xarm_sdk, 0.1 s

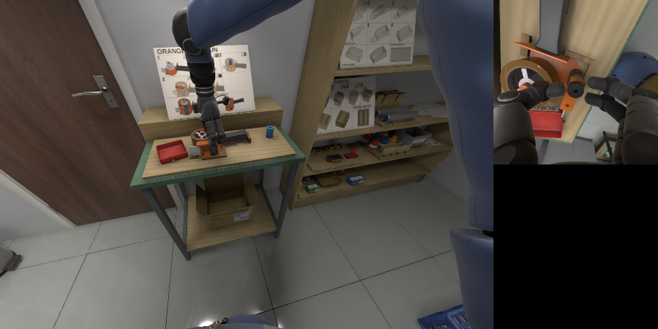R 699 163 91, 0 1 -100, -85 -53 0, 33, tips 0 -28 159, 15 27 160, -15 27 160. Base. Camera 140 1 451, 75 3 -66, 4 -100 0
arm.set_servo_cartesian([699.1, 162.6, 91.3, -179.8, 0.6, -58.3])
arm.set_gripper_position(183)
arm.move_thumb(0.0, -28.4, 158.6)
arm.move_index(15.2, 26.9, 160.4)
arm.move_middle(-15.2, 26.7, 160.5)
base.move(0.0, 0.0, 0.0)

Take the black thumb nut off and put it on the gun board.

arm.set_servo_cartesian([698.1, 162.6, 91.2, -180.0, 0.2, -83.3])
arm.set_gripper_position(185)
arm.move_thumb(0.0, -29.0, 158.2)
arm.move_index(15.2, 27.2, 160.3)
arm.move_middle(-15.2, 26.8, 160.4)
base.move(-0.2, 0.0, 0.0)
